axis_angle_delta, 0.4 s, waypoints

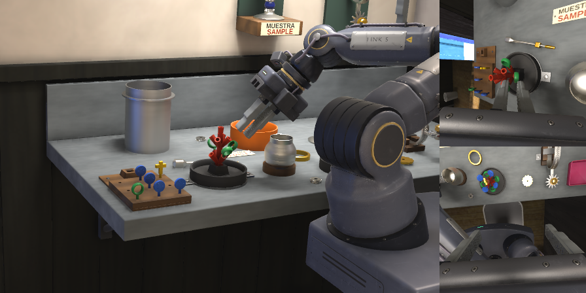R 307 -135 327, 0 0 -100, 0 -100 0, 110. L 418 193 106, 24 60 -76, -4 -78 -63, 14. Base. Camera -792 911 499, 84 -46 -29, -46 -88 6

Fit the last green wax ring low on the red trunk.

right position: 0.0 0.1 0.0
left position: -1.6 3.6 2.1; rotation: -0.40 0.07 -0.91 15.9
base: 0.0 0.0 0.0
